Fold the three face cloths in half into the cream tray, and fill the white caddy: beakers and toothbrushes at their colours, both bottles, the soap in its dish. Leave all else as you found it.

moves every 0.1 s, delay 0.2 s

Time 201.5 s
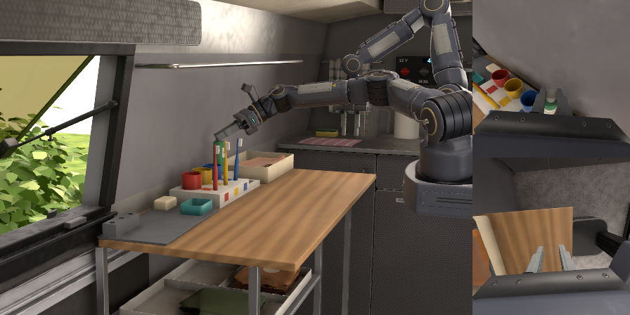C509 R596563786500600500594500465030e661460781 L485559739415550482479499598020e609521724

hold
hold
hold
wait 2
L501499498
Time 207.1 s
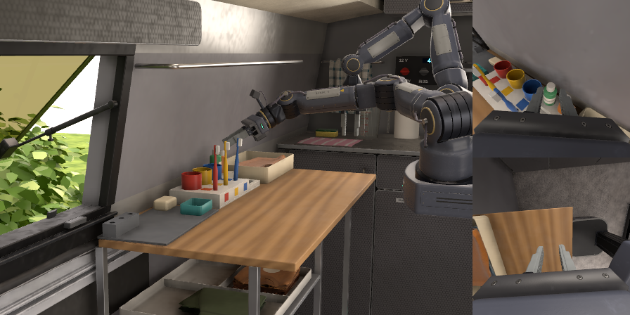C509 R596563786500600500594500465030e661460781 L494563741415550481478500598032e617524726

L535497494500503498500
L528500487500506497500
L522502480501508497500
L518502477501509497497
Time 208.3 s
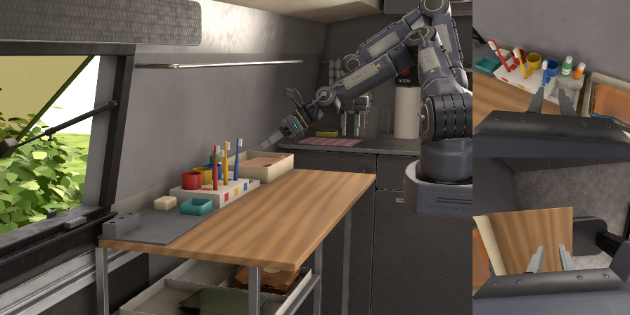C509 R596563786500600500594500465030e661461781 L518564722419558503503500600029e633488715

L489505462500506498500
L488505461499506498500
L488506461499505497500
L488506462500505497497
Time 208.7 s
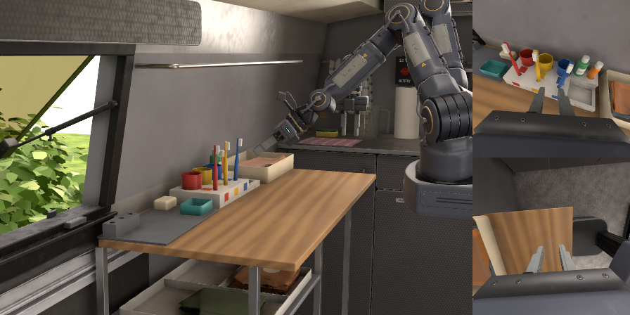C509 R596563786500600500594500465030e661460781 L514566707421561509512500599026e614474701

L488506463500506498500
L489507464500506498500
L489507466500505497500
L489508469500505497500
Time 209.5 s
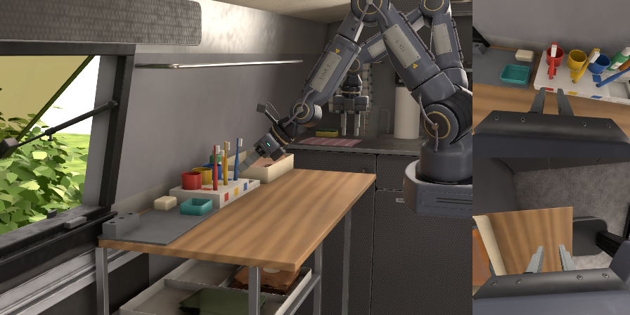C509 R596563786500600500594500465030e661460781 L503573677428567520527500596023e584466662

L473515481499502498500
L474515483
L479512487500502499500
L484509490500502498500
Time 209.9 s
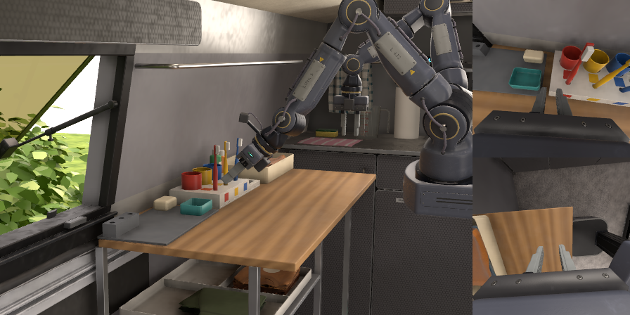C509 R596563786500600500594500465030e661460781 L492579668431569522530500595019e573472649

L491504494
hold
L501499500
hold
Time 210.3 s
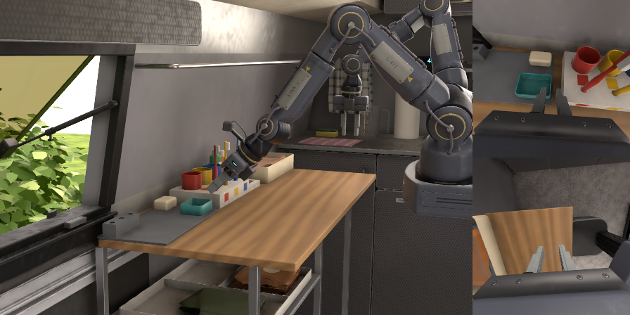C509 R596563786500600500594500465030e661460781 L484584663433571523532500595019e567478640

L500500500
L498502500
L495505501
L493507501
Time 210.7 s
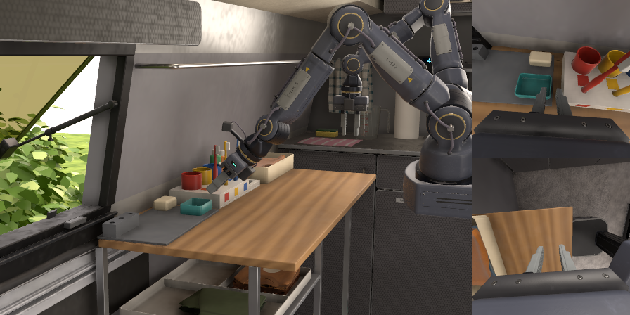C509 R596563786500600500594500466030e661460781 L484584664433571523532500595019e567478640

L492508501
L493508502
L494506502
L494506502
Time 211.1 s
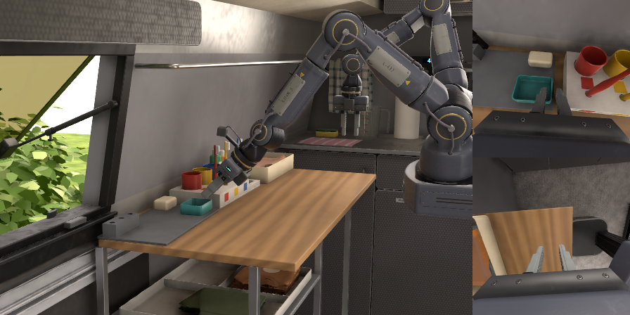C509 R596563786500600500594500466030e661460781 L480588664433571523532500595019e564482641

L494506502
L495506502
L496503501
L499501500
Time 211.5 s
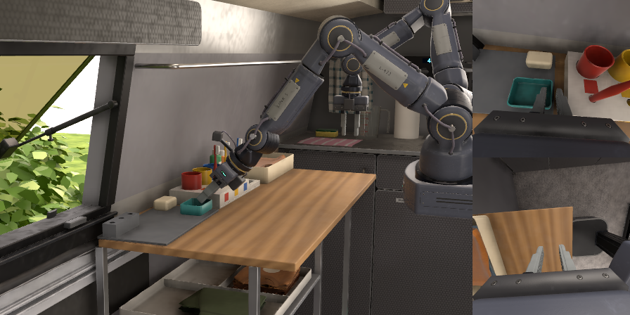C509 R596563786500600500594500465030e661460781 L477591665433571523532500595019e562485641

hold
L501499500
hold
hold
hold
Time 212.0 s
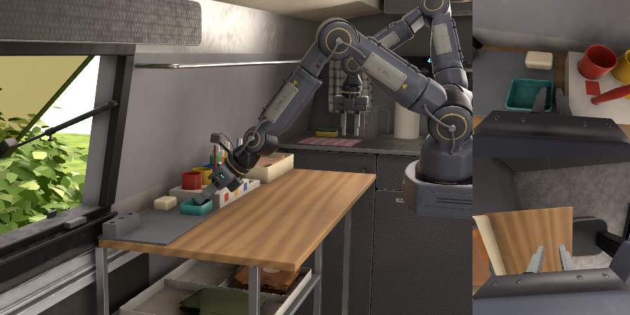C509 R596563786500600500594500465030e661460781 L476592665433571523532500595019e561487642

L501499501
L501499502
hold
hold
hold
L501499499500500500492
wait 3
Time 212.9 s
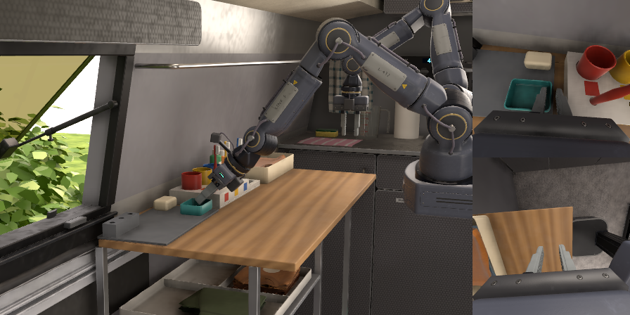C509 R596563786500600500594500466030e661460781 L476592666433571523532500595019e561487642

L501499500500500500496
hold
L501499500500500501497
hold
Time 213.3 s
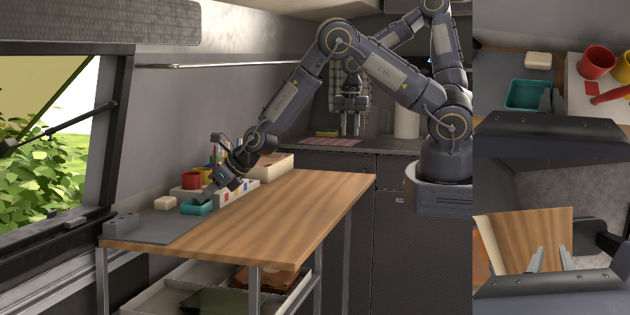C509 R596563786500600500594500465030e661460781 L476591666433571523532500595004e561487642

hold
hold
L502496499
L503493498500500499500
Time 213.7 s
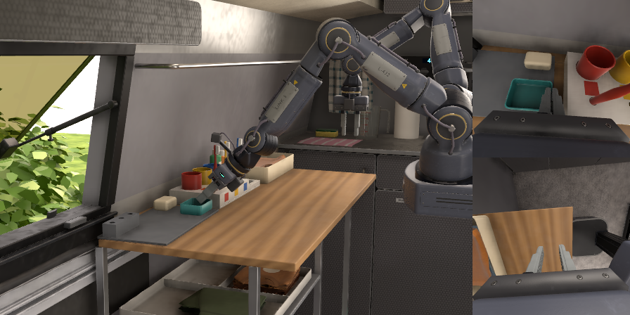C509 R596563786500600500594500465030e661460781 L476591666433570523532500595002e561486643

L504491498
L505491497
L509493497
L514495496
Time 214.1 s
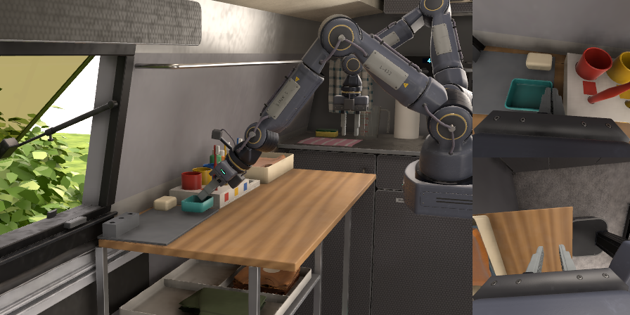C509 R596563786500600500594500465030e661460781 L477589665433571523532500595002e562485641

L521496494
L525496493
L527496493
L527498494
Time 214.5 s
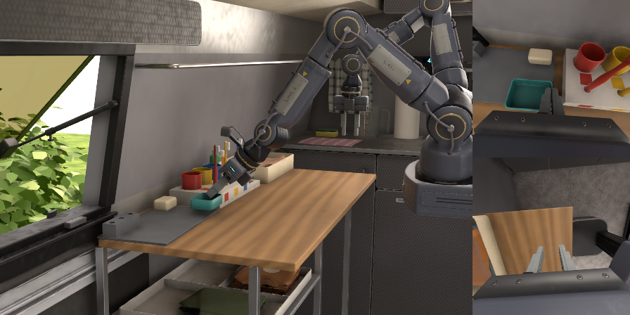C509 R596563786500600500594500465030e661460781 L485587663433571523532500595002e565481641

L523498496
L519498500
L515498507e505494517
L514499518e505496525
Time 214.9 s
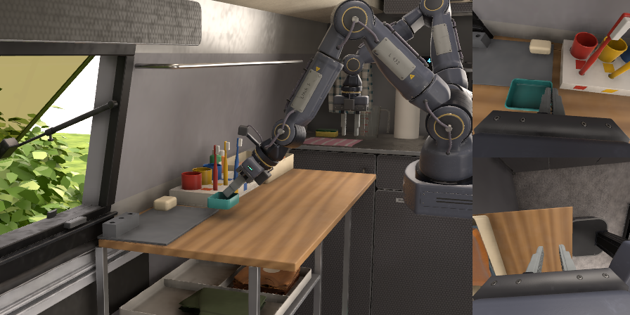C509 R596563786500600500594500465030e661460781 L495586661433571523532500595002e570475643

L516499530
L519498538
L521498544
L522499548
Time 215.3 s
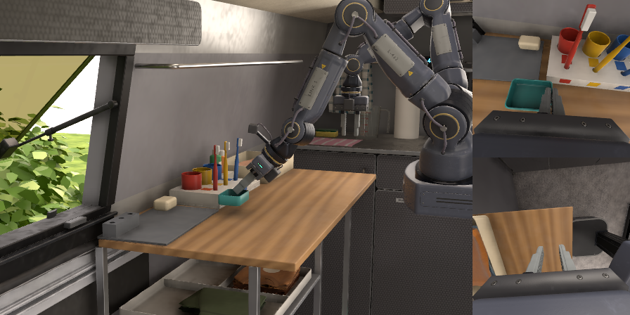C509 R596563786500600500594500465030e661460781 L501586669433571523532500595002e573473652

L520499546500501500500
L518499544
L516500541
L514500537
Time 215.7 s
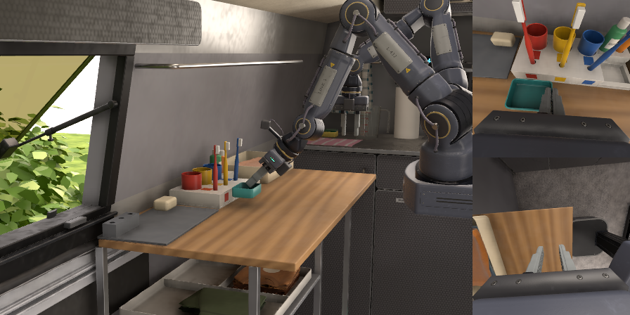C509 R596563786500600500594500465030e661460781 L510585692434571524533500594002e580472672

L514499537500501500500
L513499537
L513499537
L512499536
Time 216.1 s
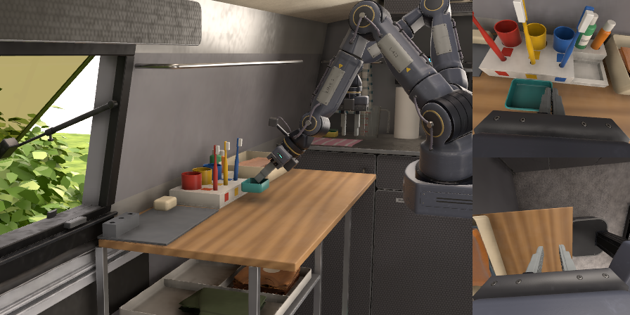C509 R596563786500600500594500466030e661460781 L517585709434571524534500594002e590474687

L511499535
L510499532500501500500
L508499530
L506499527
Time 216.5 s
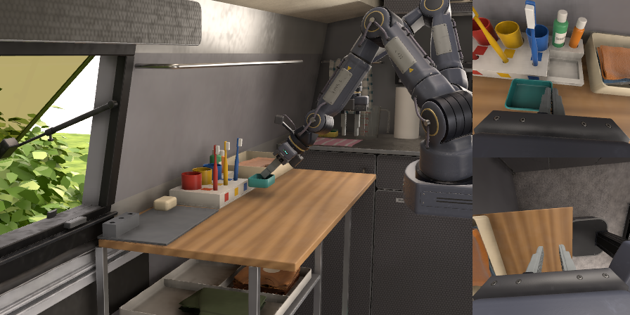C509 R596563786500600500594500465030e661460781 L521585725434571524534500594002e601478699

L505499523
L501499518
L494500516
L486500517
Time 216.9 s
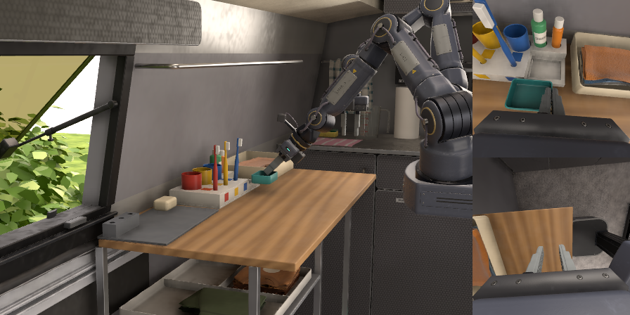C509 R596563786500600500594500465030e661460781 L524585736434571524535500594002e609482707

L480500516
L476500515
L477501509
L479500508
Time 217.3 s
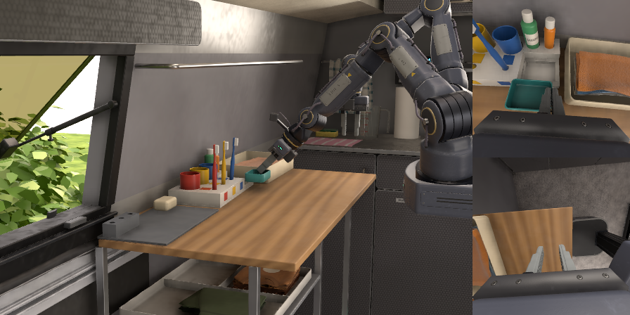C509 R596563786500600500594500465030e661460781 L517586744435572523534500594003e608487711

L482501505
L484503504501503501497
L487504503
L491506500
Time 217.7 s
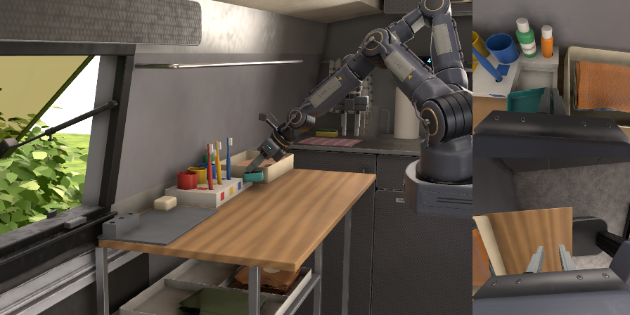C509 R596563786500600500594500465030e661460781 L509586747434571524534500594003e604492712

L496505499
L500504498499500499497
hold
hold
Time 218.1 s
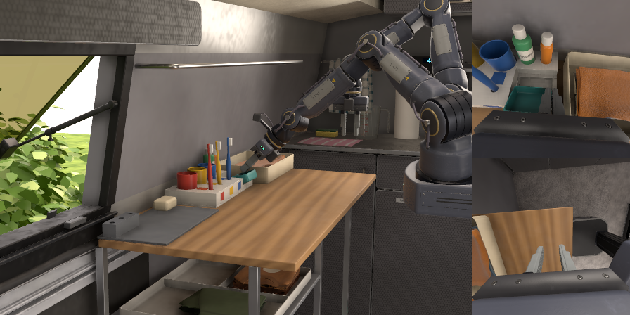C509 R596563786500600500594500466030e660460781 L505586749434570525535499594002e599493711

hold
hold
hold
hold
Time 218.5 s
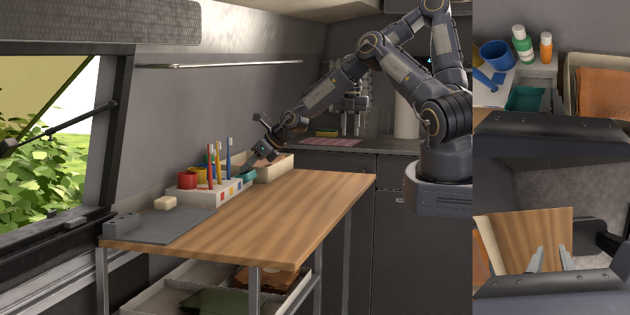C509 R596563786500600500594500465030e661460781 L505586749434570525535500594002e600494711

hold
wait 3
L502504497500500499516
hold
hold
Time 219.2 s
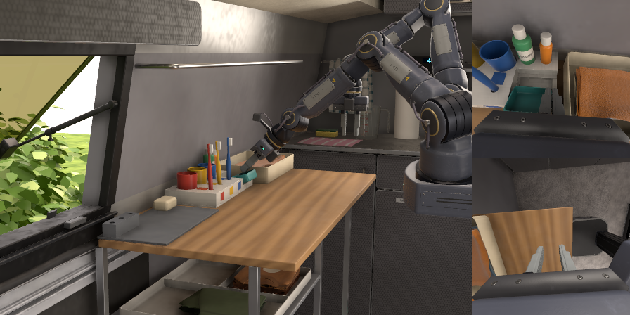C509 R596563786500600500594500465030e661460781 L505586749434570525535500594002e600494711

hold
hold
hold
hold
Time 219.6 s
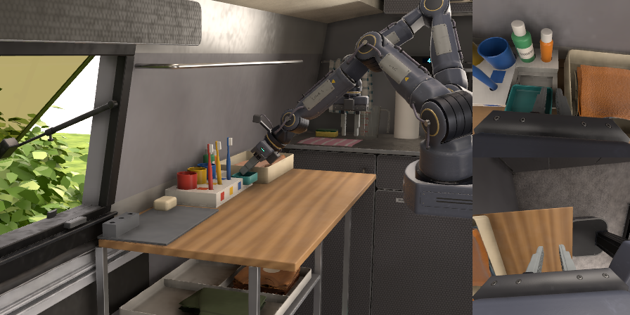C509 R596563786500600500594500465030e661460781 L506587748434571525535500594018e599494711

hold
hold
hold
L500499498
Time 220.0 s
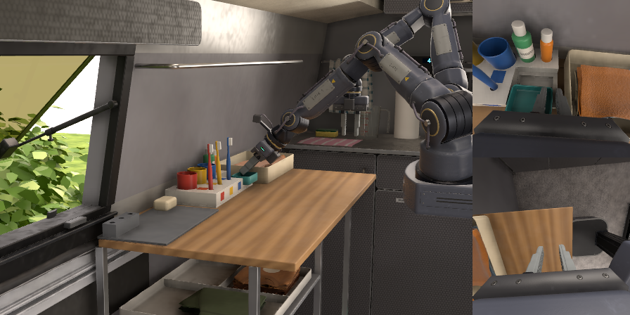C509 R596563786500600500594500465030e661460781 L506587748434571525535500594018e599494711

hold
hold
hold
L502500498
L504501498
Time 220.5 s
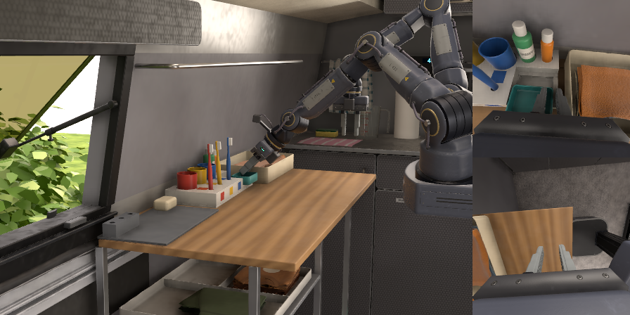C509 R596563786500600500594500465030e661460781 L506587748434571525535500594018e599494711

L506501498
L506501497
L505501498500500501500
L504501499
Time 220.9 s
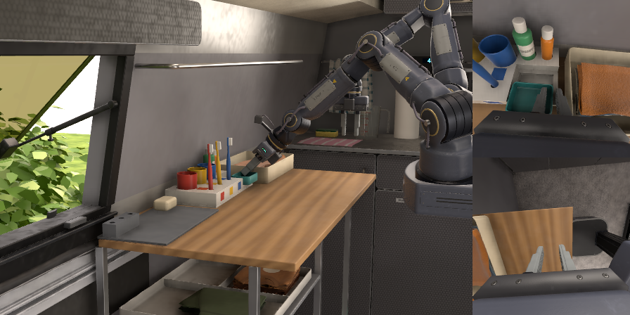C509 R596563786500600500594500465030e661460781 L507588748434571525535500594018e600493711

hold
L501499498
hold
hold
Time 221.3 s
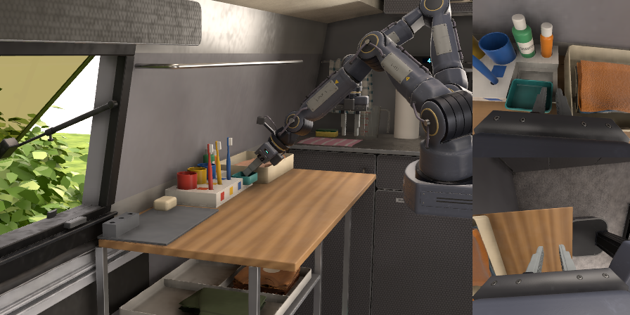C509 R596563786500600500594500465030e661460781 L509588748434570525535500594018e601494712

L501499499500500500492
hold
hold
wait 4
L500500499500500500497
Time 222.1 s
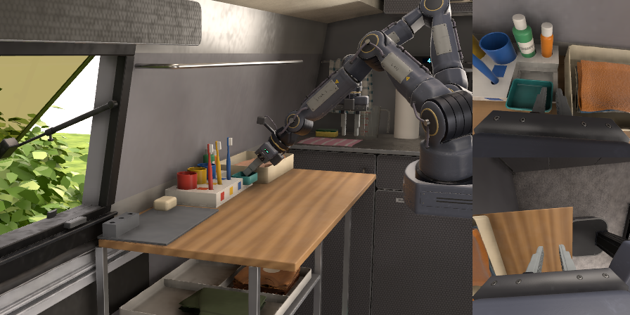C509 R596563786500600500594500465030e661460781 L509588747434571525535500594018e601493712

hold
L500499498500500500497
hold
L501499499
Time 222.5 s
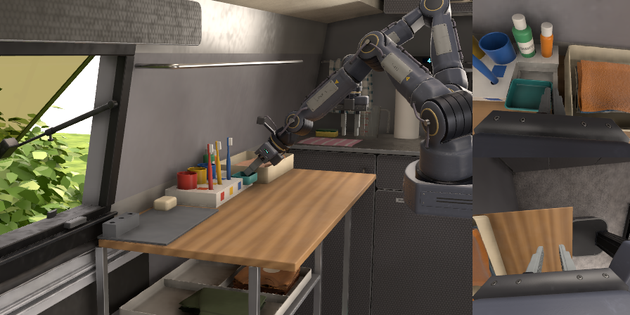C509 R596563786500600500594500465030e661460781 L509588748434571525535500594003e601494712

hold
hold
hold
L500498499500499500500
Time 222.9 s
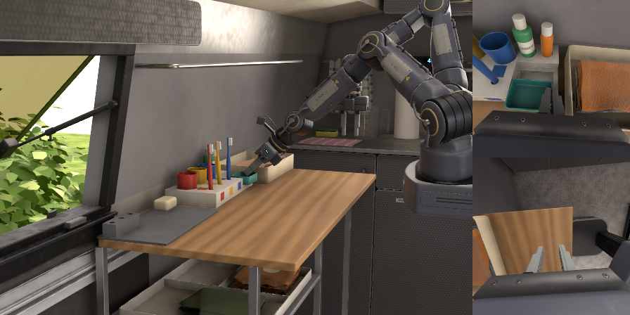C509 R596563786500600500594500466030e661460781 L509588747434571525535500594002e601494712

L500496500
L501495500501499500500
L500496500501499500500
L499498501500499500500
L497499502500499500500
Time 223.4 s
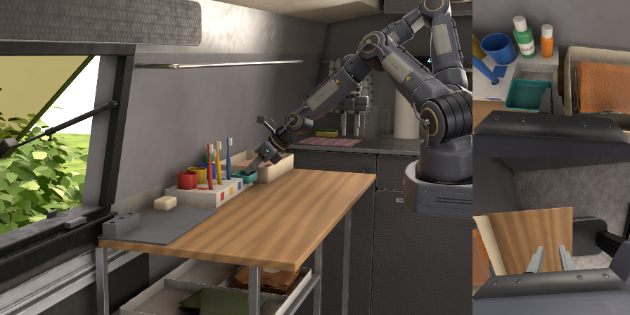C509 R596563786500600500594500465030e661460781 L509587748434571524534500594002e602493712

L495498502500499500500
L493498502500499500500
L493499501500499500500
L493499502
